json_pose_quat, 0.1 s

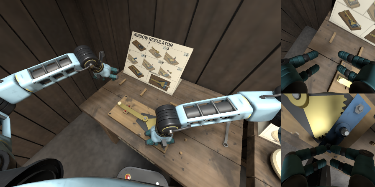R 287 -41 845, 0 0 -100, 22 -98 0, 6, tips 19 -11 107, 19 12 108, -19 11 109, -19 -12 109. L 561 267 946, 49 -4 -87, 6 -99 8, 40, tips 19 28 112, 19 -28 112, -19 -28 112, -19 28 112. Base. Camera 127 14 1367, 63 10 -77, 17 -99 0
{"right": {"position": [0.287, -0.041, 0.845], "rotation": [0.001, -0.994, -0.112, -0.002], "gripper": 0.006, "thumb": [0.019, -0.011, 0.107], "index": [0.019, 0.012, 0.108], "middle": [-0.019, 0.011, 0.109], "ring": [-0.019, -0.012, 0.109]}, "left": {"position": [0.561, 0.267, 0.946], "rotation": [0.032, 0.966, 0.039, 0.254], "gripper": 0.040, "thumb": [0.019, 0.028, 0.112], "index": [0.019, -0.028, 0.112], "middle": [-0.019, -0.028, 0.112], "ring": [-0.019, 0.028, 0.112]}, "base": [0.000, 0.000, 0.000]}

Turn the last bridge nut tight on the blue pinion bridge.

{"right": {"position": [0.288, -0.030, 0.840], "rotation": [-0.004, -0.980, 0.201, 0.002], "gripper": 0.007, "thumb": [0.019, -0.012, 0.110], "index": [0.019, 0.012, 0.109]}, "left": {"position": [0.561, 0.267, 0.945], "rotation": [0.031, 0.966, 0.039, 0.253], "thumb": [0.019, 0.029, 0.112], "index": [0.019, -0.028, 0.113], "middle": [-0.019, -0.029, 0.113], "ring": [-0.019, 0.029, 0.112]}, "base": [0.000, 0.000, 0.001]}
